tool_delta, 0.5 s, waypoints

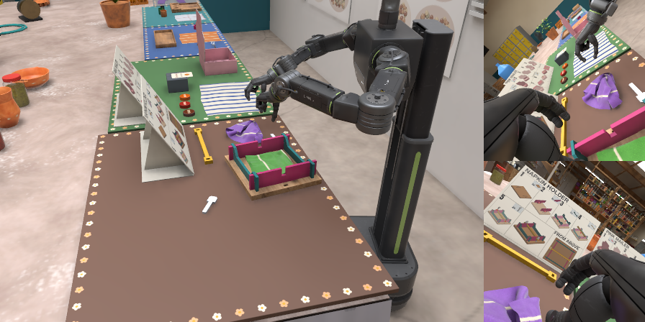R 34 700 1654, -32 93 -17, -94 -34 -9, 27, tips 13 20 104, 20 59 105, 5 60 105, -8 34 55, -18 33 50. L 79 619 1325, -9 98 15, 52 17 -83, 50, tips 13 -8 105, 20 -71 105, 6 -70 105, -8 -33 55, -18 -34 49. Base. Camera 851, -1 52 85, 100 2 0

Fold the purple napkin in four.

R515511608480488550501t500500500i500500500m500500500r500500499l500500500 L500500500t500500500i500500500m500500500r500500499l500500499 B500500500
